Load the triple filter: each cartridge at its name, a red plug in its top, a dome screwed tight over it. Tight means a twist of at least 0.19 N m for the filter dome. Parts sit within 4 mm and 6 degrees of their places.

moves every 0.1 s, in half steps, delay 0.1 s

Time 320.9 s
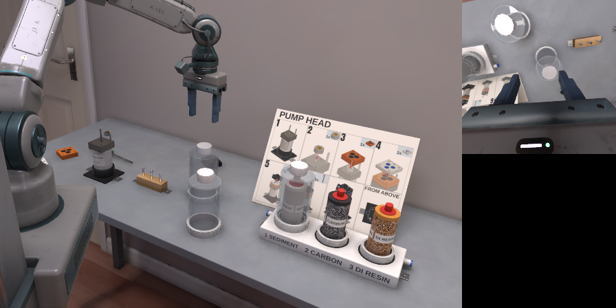C526 R489602516501600501415500553066e406518496

R502500499 B500500507
R502500499 B501500515
B500500528
R497500502 B500500539
B500500547
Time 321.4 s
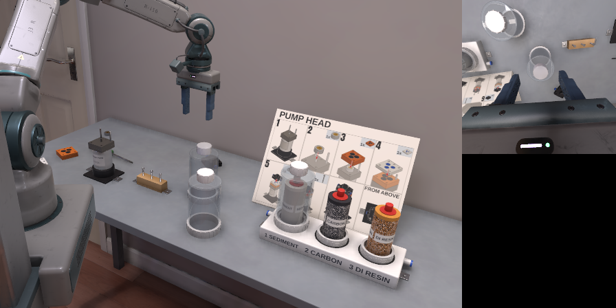C526 R482602522501600501412500547066e401518496

B500500553
B500500560
B500500567
R498500501 B500500573
B500500577
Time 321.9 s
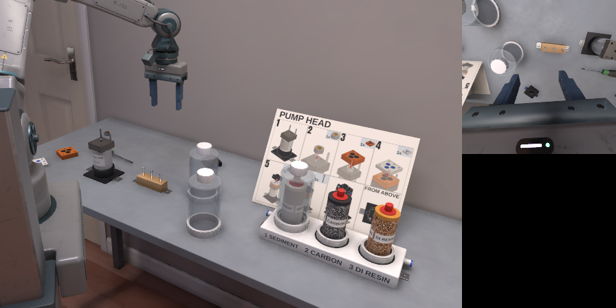C526 R455602538500600501403500526066e382518494

B500500579
B500500581
B500500582
B500500582
B500499580
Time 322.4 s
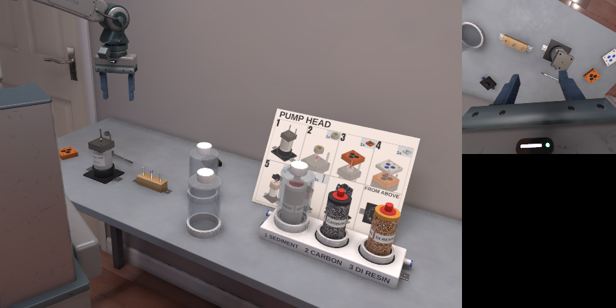C526 R416602548500600501400500496066e359518485

B500499577
B501499572
B501499566
B500499559
B500499552
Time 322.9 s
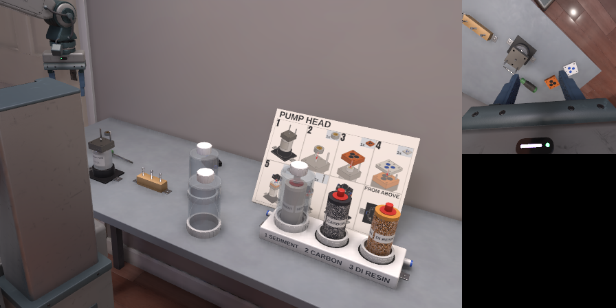C526 R381602547500600501405500470066e343518471

B500499543
R501500502 B500499534
B500499524
R503498501 B501499515
R503500501 B500499505
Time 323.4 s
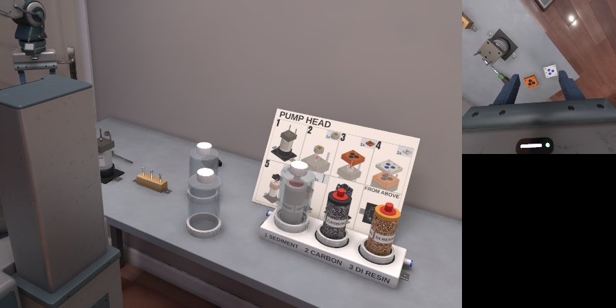C526 R366602544500600501409500459066e337518464

B494499499
B485499494
B475500488
B465500481
B457501477
